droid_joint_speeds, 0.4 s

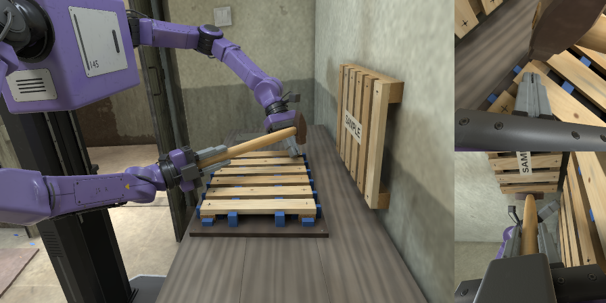R joints 19 51 97 114 103 -59 -135, 415 -63 925, 85 52 11, 16 -6 -99, 25. L joints 80 37 67 83 95 26 -30, 595 84 866, 33 -55 -77, -86 -52 0, 1. Torso joints 832. Base. Camera 554 -709 1193, -18 91 -36, 98 15 -10

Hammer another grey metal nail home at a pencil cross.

[0.00, 0.00, 0.00, 0.00, 0.00, 0.00, 0.00, 1.00, -0.02, 0.00, 0.01, -0.02, 0.02, 0.00, -0.03, 0.97, 0.000, 0.000, 0.000, 0.000]
